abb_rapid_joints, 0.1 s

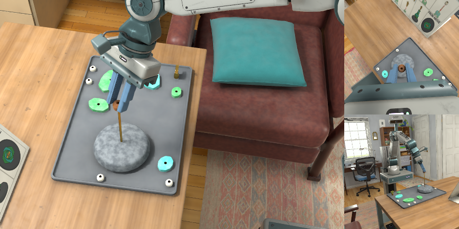R joints 12 37 8 75 19 59 109, 701 1 1062, 22 33 -92, 84 -54 1, 21. Torso joints 520. Camera 526 542 1747, 7 -61 -79, -98 -17 4
MoveAbsJ [12.2,36.6,8.3,74.8,18.7,58.9,108.5], vmax, fine, tool0;
g_MoveTo 20.8;
Set_torso [519.9];

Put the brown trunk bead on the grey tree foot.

MoveAbsJ [12.4,38.0,8.4,77.5,19.2,55.1,106.9], vmax, fine, tool0;
g_MoveTo 0.0;
